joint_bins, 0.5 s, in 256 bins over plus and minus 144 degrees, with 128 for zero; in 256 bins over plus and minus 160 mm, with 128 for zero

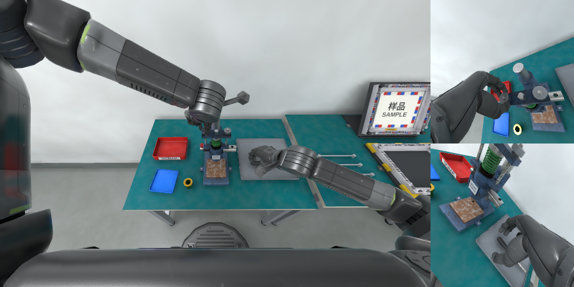R joints 31 57 -54 133 31 -70 47, 361 -176 912, 0 0 -100, 94 35 0, 50, tips 15 14 124, 23 79 125, 6 79 125, -10 40 66, -21 39 59. L joints 124 12 -122 114 77 -73 123, 429 37 1059, 0 -1 -100, -93 -36 0, 17, tips 16 -30 124, 25 -64 125, 6 -62 125, -10 -43 56, -22 -42 51. Torso joints 359. Base. Head 0 52. Camera 68 -2 1444, 61 0 -79, 0 -100 0

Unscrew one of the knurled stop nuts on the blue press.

128 128 128 128 128 128 128 134 128 128 128 128 128 128 128 128 128 128 128 128 128 128 128 121 118 131 105 151 107 158 7 127 128 128 128 128 128 128 128 128 128 128 128 128 128 128 127 128 128 128 128 128
